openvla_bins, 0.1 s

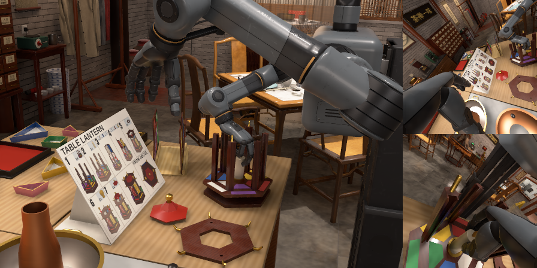R 131 86 1515, -3 94 33, 80 22 -56, 23, tips 16 27 123, 25 66 125, 6 66 124, -14 42 57. L -82 -62 884, -2 95 33, 55 28 -79, 96, tips 17 13 122, 29 -105 124, 6 -107 124, -18 -107 121. Base. Camera 712, 3 -94 -33

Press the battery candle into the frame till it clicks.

128 130 129 128 128 128 20 128 128 128 128 128 128 128 128 128 128 128 128 128 128 128 128 128 128 255 128 128 128 128 128 128 128 128 128 128 128 128 128 128 128
